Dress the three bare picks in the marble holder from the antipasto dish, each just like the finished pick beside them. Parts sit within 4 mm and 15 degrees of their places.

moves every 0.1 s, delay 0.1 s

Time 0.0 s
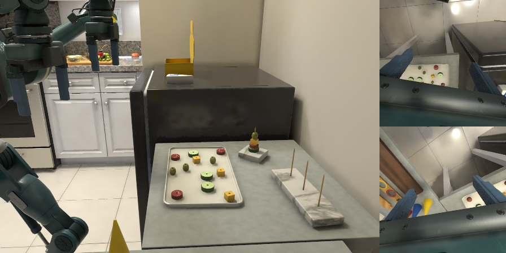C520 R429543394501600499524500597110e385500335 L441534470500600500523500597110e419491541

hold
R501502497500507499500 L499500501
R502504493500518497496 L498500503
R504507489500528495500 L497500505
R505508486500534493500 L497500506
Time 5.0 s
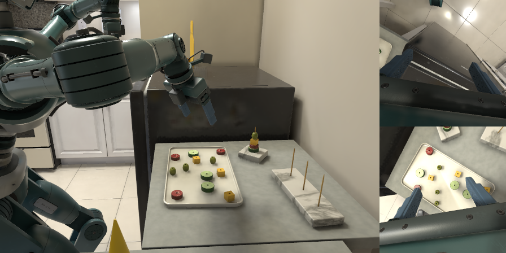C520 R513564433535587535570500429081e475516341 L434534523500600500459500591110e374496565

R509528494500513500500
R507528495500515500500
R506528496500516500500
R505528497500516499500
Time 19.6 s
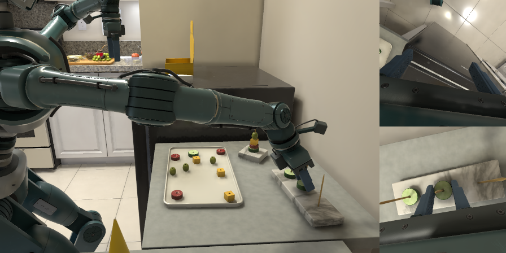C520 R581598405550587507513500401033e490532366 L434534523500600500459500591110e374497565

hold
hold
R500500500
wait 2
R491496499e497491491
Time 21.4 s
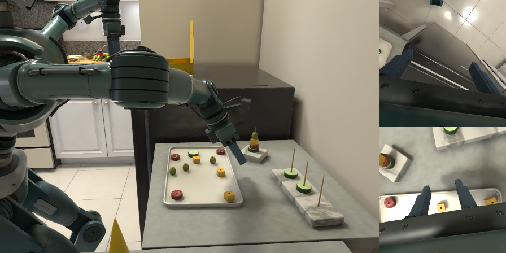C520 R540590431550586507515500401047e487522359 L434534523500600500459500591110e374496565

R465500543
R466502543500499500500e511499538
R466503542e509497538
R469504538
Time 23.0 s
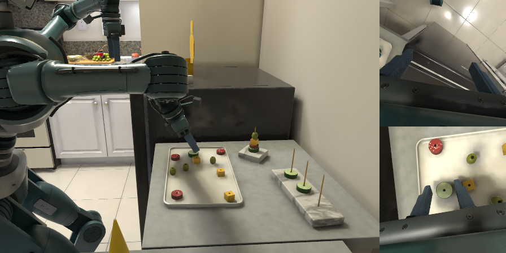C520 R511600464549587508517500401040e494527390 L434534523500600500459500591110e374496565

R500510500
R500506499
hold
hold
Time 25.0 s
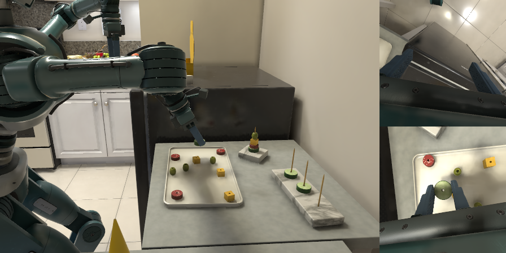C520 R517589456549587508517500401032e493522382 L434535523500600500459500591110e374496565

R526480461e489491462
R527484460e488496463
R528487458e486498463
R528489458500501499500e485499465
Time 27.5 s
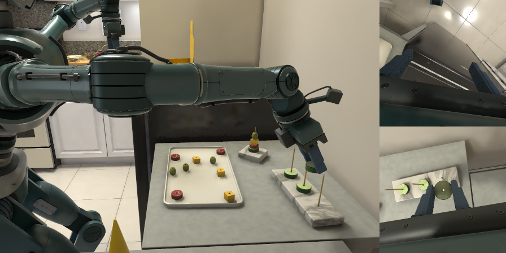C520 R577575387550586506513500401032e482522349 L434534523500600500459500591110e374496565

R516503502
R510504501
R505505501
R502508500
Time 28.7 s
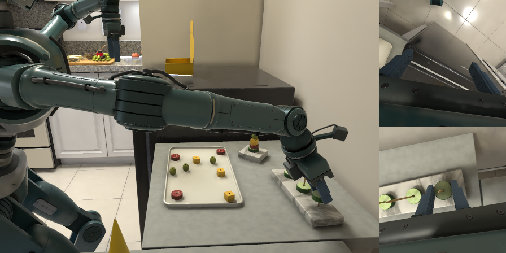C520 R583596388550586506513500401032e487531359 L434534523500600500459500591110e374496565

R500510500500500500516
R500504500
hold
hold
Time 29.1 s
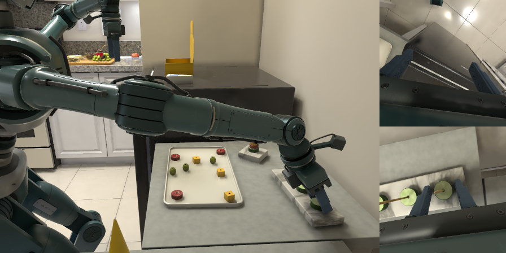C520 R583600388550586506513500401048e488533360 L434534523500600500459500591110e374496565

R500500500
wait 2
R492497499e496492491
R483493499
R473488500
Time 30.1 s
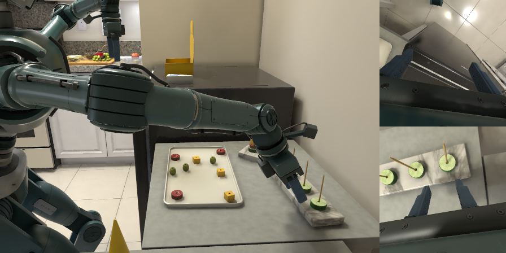C520 R567594392550586506513500401048e481527348 L434534523500600500459500591110e374496565

R475493544500501501496
R479496546e511492518
R480497548500501500497
R481497548500502500500
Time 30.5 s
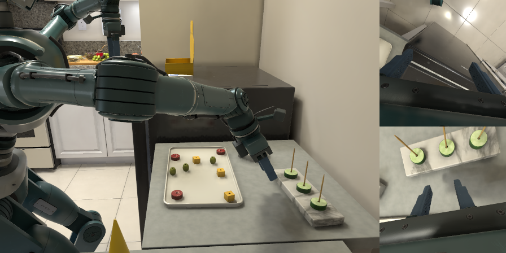C520 R556591411550587506511500401040e483524351 L434534523500600500459500591110e374496565

R481498548
R482499548
R483500549500501500500
R483500549e512497536
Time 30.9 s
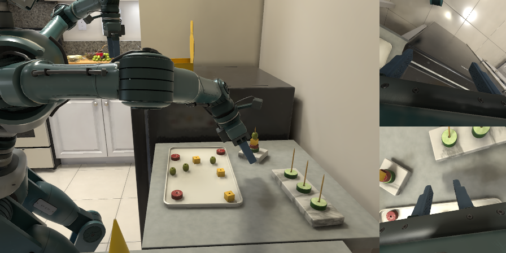C520 R548590431550586505509500400040e488523362 L434534523500600500459500591110e374496565

R483501548501502501500e510496537
R483501547
R484503547500501500500
R485504544
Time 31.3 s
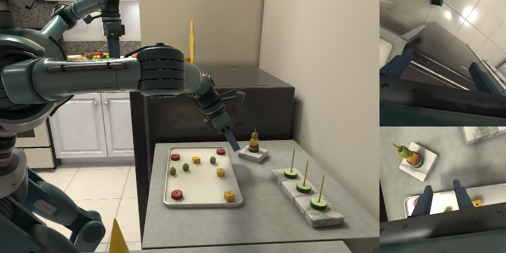C520 R541591451550587504507500400040e493522378 L434534523500600500459500591110e374496565

R486505539
R490505530
R493504522
R496502512
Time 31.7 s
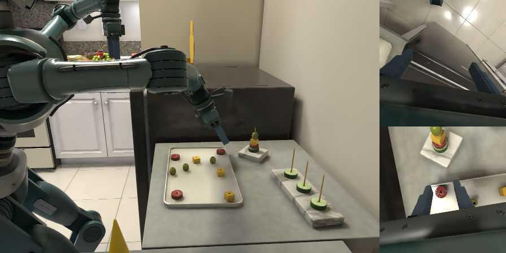C520 R535593466550587503507500400040e494524393 L434534523500600500459500591110e374496565

hold
R500500499500501500500
hold
hold
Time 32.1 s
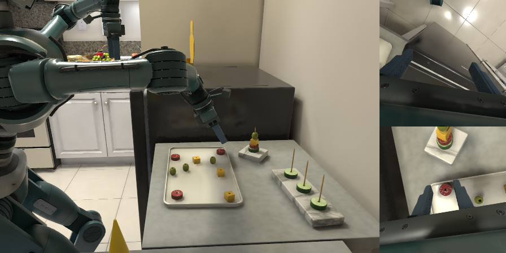C520 R535593468550586503506500400040e494525396 L434534523500600500459500591110e374496565

R500508500500500500497
R500517499500499500496
R499522499
R500520500500500500497e500508502
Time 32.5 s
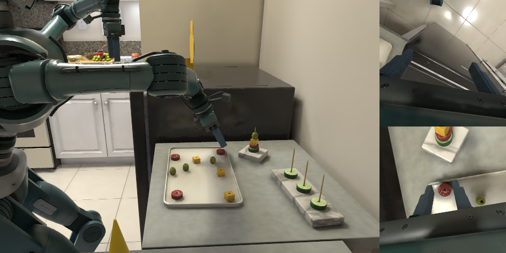C520 R535598468550587503507500400036e494527396 L434534523500600500459500591110e374496565

R500517500e500504505
R500511500e500503503
hold
R500501500
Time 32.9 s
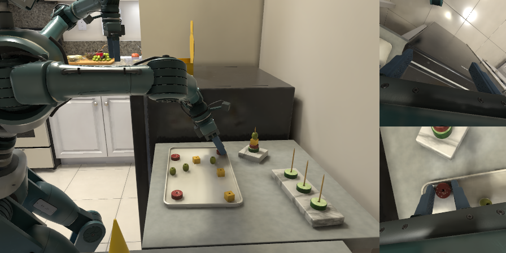C520 R535604468550587503506500400033e494530398 L434535523500600500459500591110e374497565

R500499500500500500497
R500500500500500500496
hold
R500500500500500500497
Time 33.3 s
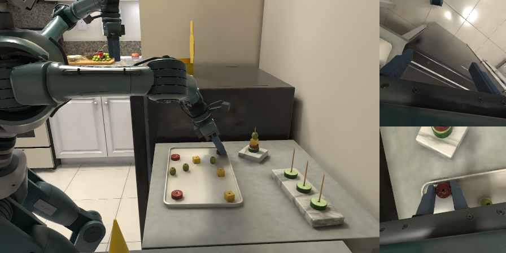C520 R534604468550587503506500400029e494530398 L434534523500600500459500591110e374497565

hold
hold
R500499500
R501491499
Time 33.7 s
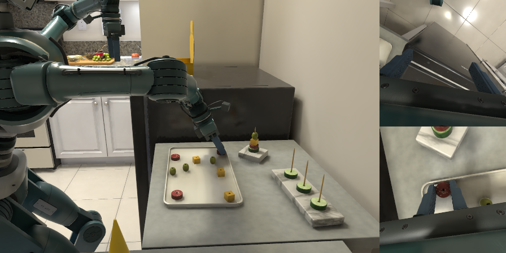C520 R534604468550587503506500400027e494530398 L434534523500600500459500591110e374497565

R502480498
R504470493
R508464487
R514462476500499500500
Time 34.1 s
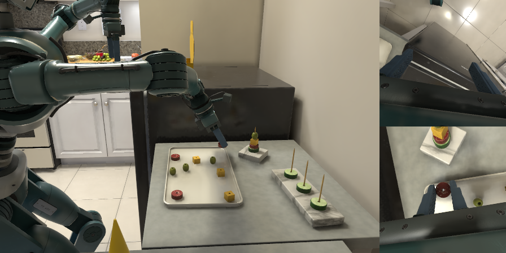C520 R536594466550587503506500400027e494526395 L434534523500600500459500591110e374497565

R518465467500498500500
R521471459500498500500
R523477455500498500500
R525484454500498500500e492492463
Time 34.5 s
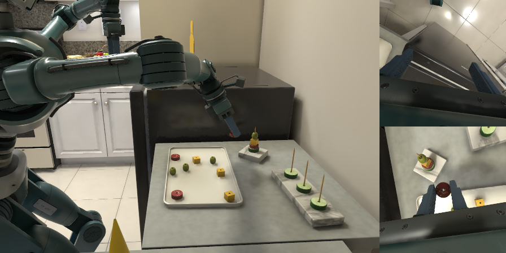C520 R544580451550587505509500400027e493519382 L434534523500600500459500591110e374497565

R526488454500498500500
R528491454
R530494455500499500500
R531497462500498500500
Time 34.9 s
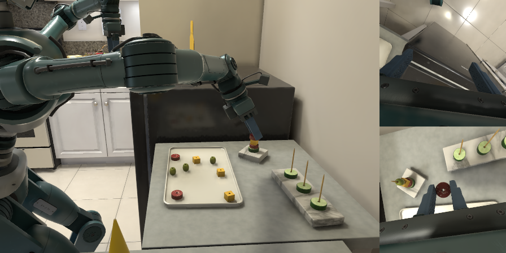C520 R555575432550587506511500401027e490518367 L434534523500600500459500591110e374496565

R531499472
R527500484
R521501493
R512501498
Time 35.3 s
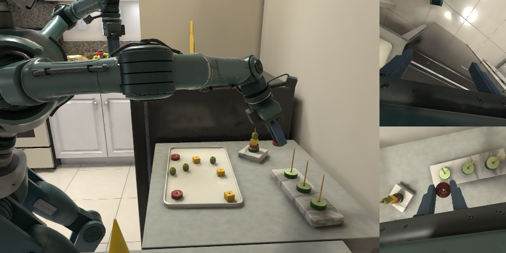C520 R568575422549587507513500401027e489520364 L434534523500600500459500591110e374496565

hold
hold
hold
R510500501
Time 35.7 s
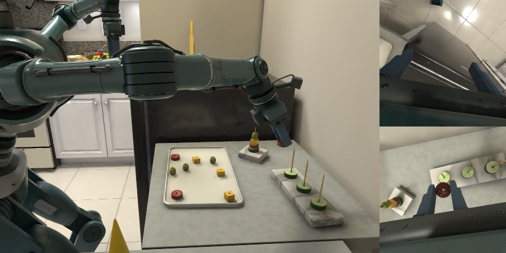C520 R569575422549587507513500401027e490521366 L434534523500600500459500591110e374496565

R518501502
R519502503
R516502503
R511502501
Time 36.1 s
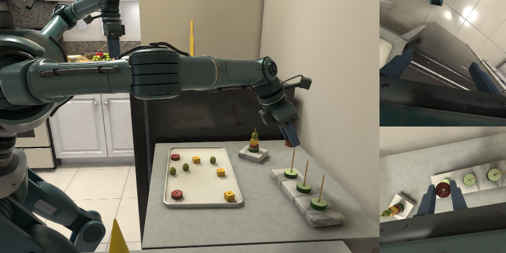C520 R576576422549587507513500401027e491522371 L434534523500600500459500591110e374496565

R505504501
R502507500
R500510500
R500516500
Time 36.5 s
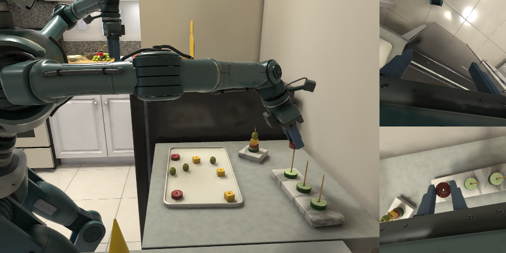C520 R578578423549587507513500401027e492523374 L434534523500600500459500591110e374496565

R500521500
R500527500
R500529500
R499528500e501509503
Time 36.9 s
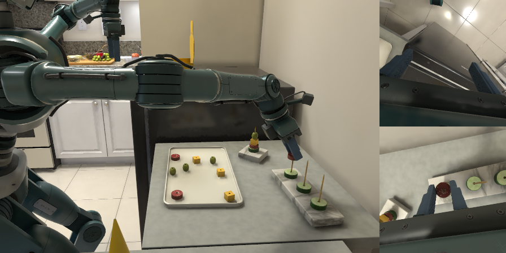C520 R578587423549587507513500401027e492527375 L434534523500600500459500591110e374496565

R500521500
R500514500
R500509500500500500514
hold
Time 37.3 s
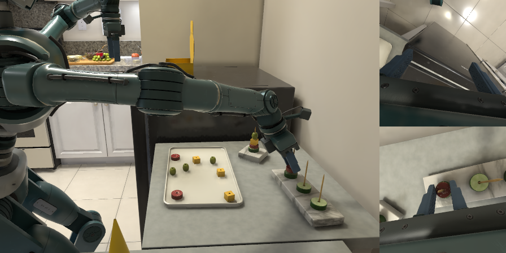C520 R578596423549587507513500401027e493530376 L434534523500600500459500591110e374496565

R500501500
hold
hold
hold
R492496499
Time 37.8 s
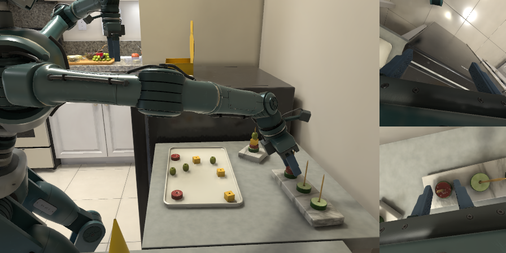C520 R578596423549587507513500401041e493531376 L434534523500600500459500591110e374496565

R482493498
R472489496500499500500
R464488495500498500500
R457488493500495500500
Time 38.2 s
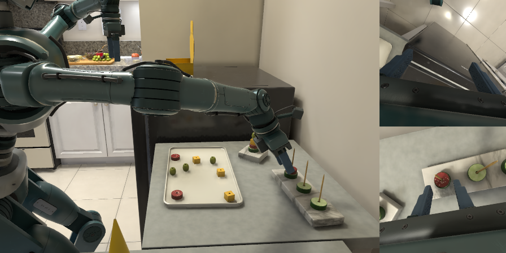C520 R571594422550587507514500401041e491528369 L434534523500600500459500591110e374496565

R452490491500492500500
R450492489500489500500
R449495488500487501500e476496461
R448497488500486501500e473497462
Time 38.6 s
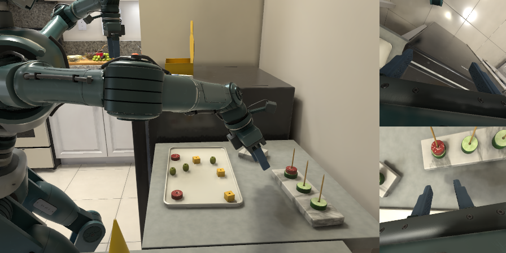C520 R552589418549586512524500403041e484525352 L434534523500600500459500591110e374496565

R449499488500486501500
R449501487500486501500
R448501486500485500500
R449503487500486500500
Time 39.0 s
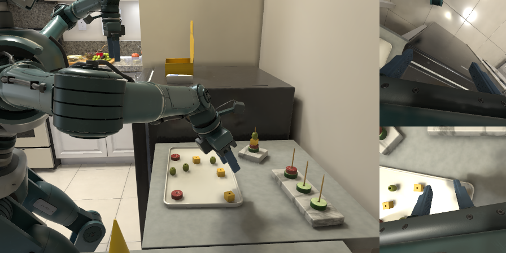C520 R530589413545586522543500410041e472525336 L434535523500600500459500591110e374496565

R450504487499487501500
R453506488499489501500
R459506489500491501500
R468507491500494501500
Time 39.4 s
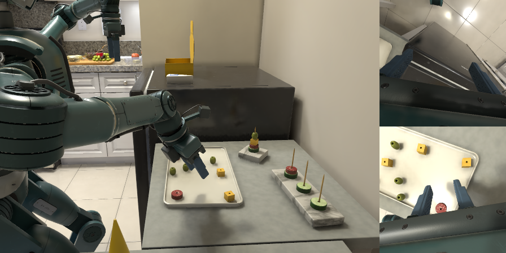C520 R509590407541586529559500419041e457529324 L434534523500600500459500591110e374496565

R477507494500496500500
R488504497
R496502499
hold
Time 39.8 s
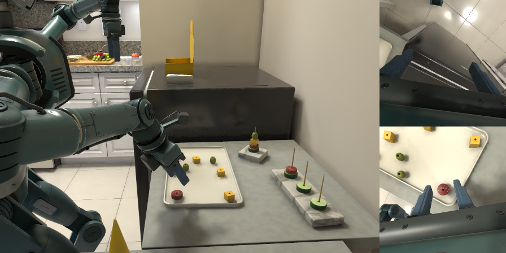C520 R499592404539586532564500423041e448531319 L434534523500600500459500591110e374496565

hold
R500500502500503501500
R499503504500505500497
R499511504500507500500
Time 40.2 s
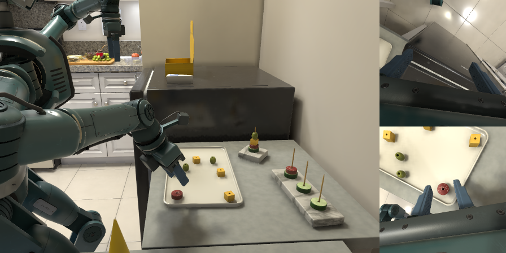C520 R499593404539587532563500422041e449531319 L434534523500600500459500591110e374496565

R500520502500507500497
R500523500500505500500
R500521500
R500515499
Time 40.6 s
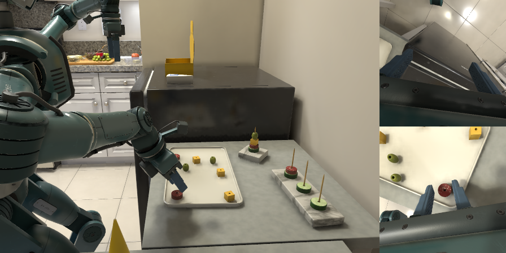C520 R499599405542586528556500417035e453531322 L434534523500600500459500591110e374496565

R499510500
R499505500
R500502500
hold
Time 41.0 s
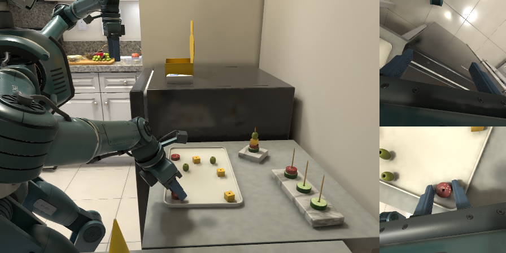C520 R499604405542586528555500417035e455531323 L434534523500600500459500591110e374496565

R500500500500500500497
hold
R500500500500500500497
hold
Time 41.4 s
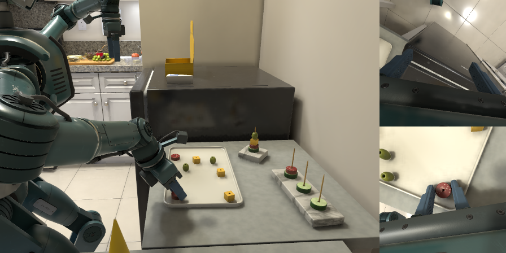C520 R499604405542586528555500417029e455531323 L434534523500600500459500591110e374496565

R500500500500500500497
hold
R500498500
R501490500500500501496
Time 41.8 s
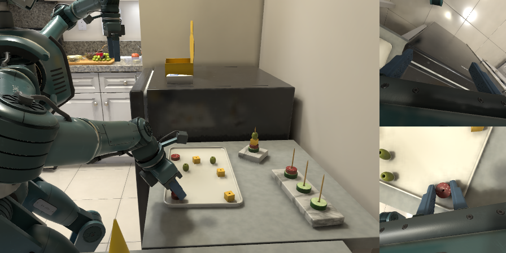C520 R499604405542586528555500417029e455531323 L434534523500600500459500591110e374496565

R504481500500500500509
R510471500500501500500
R518464500500503500500
R529463499500506500500
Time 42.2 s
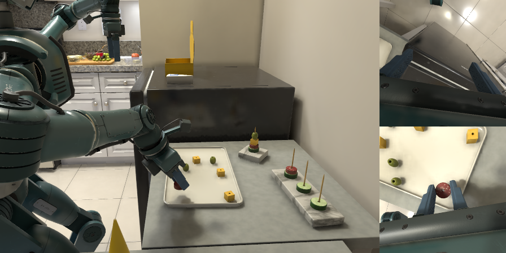C520 R502595405542587527554500416028e453531322 L434534523500600500459500591110e374496565

R539466498500507500500
R547471498500509500500e522488513 Le500500500
R551477498500510500500
R553482497499511499500
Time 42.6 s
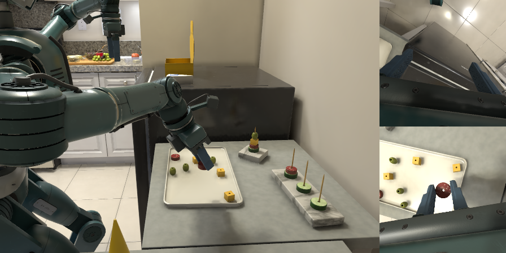C520 R519581405544587523544501410029e459528325 L434534523500600500459500591110e374496565

R554487497499511500500
R555490497500511499500
R555493498500511499500
R555495498500511499500
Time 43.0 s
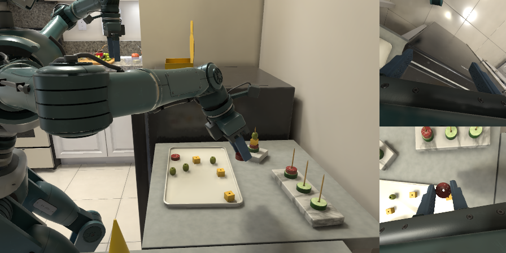C520 R542576404547587515530500404029e470523334 L434534523500600500459500591110e374496565

R554497499500510499500e525492531
R549499499500508499500
R543499500500506499500
R533501501500504500500
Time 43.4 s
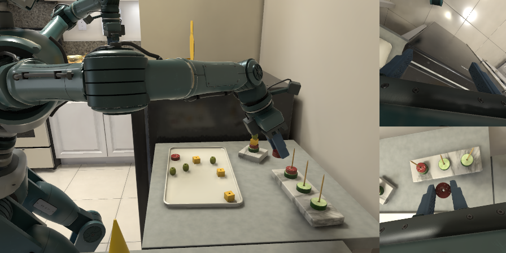C520 R564575404549587508516500401029e481520348 L434534523500600500459500591110e374496565

R524502501500503500500
R513502500
hold
hold
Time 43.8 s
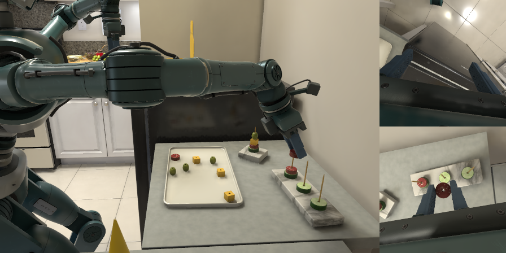C520 R572575404549587507513500401029e486521356 L434534523500600500459500591110e374496565

hold
hold
R509500501
R518501503
R519502504
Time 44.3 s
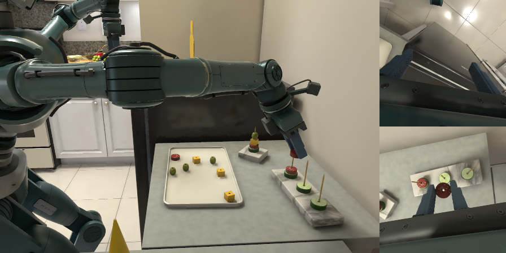C520 R573575404549587507513500401029e486521357 L434534523500600500459500591110e374496565

R516503502
R510504500
R505506501500500499500
R502507501
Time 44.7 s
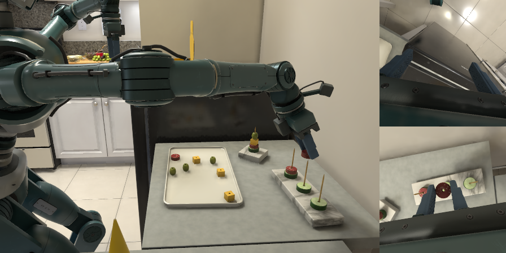C520 R580576405549587507513500401029e489523364 L434534523500600500459500591110e374496565

R500510500
R500516500
R500522500
R500527500
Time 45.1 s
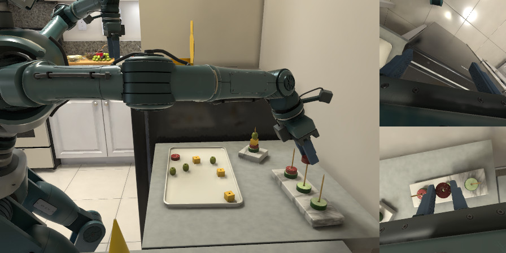C520 R581581405550587507513500401029e489525364 L434534523500600500459500591110e374496565

R500529500
R500527500
R500522500
R499515499
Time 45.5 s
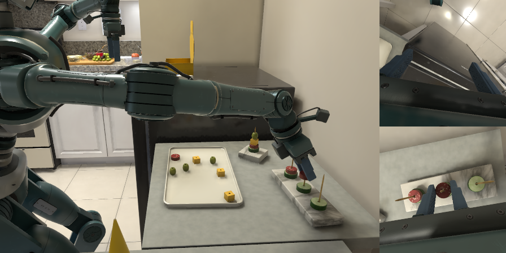C520 R581592406550587507513500401029e490529365 L434534523500600500459500591110e374496565

R499508500500500500513
R500504500
hold
hold
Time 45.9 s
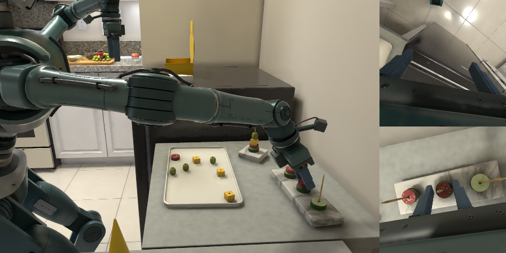C520 R581597405550587507513500401042e490532366 L434534523500600500459500591110e374496565

hold
hold
R492496499
R482493499e494489482
R472489499e490484476
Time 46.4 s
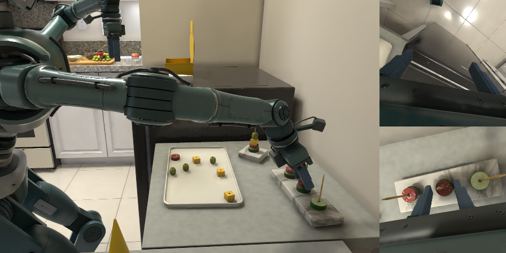C520 R578596405550586507513500401042e490531365 L434535523500600500459500591110e374496565

R465488502e487485473
R459489508e487489475
R455491516e488493479
R455493524500499501500e492495487
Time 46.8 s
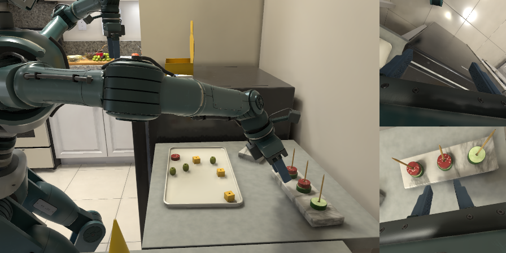C520 R563591407550586507513500401042e485525354 L434534523500600500459500591110e374497565

R456495528e498496497
R457497530e500496501
R458498531
R459500533500499500500
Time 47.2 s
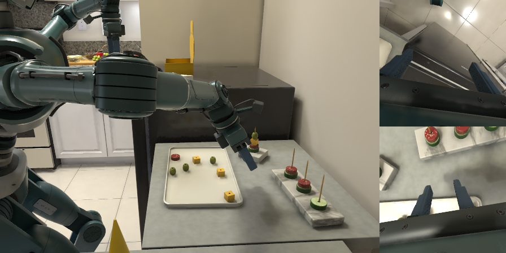C520 R544589419550586507514500401042e483523351 L434535523500600500459500591110e374496565

R461500534
R460501533500499501500
R459501533e511496523
R459502534500499501500e512496527
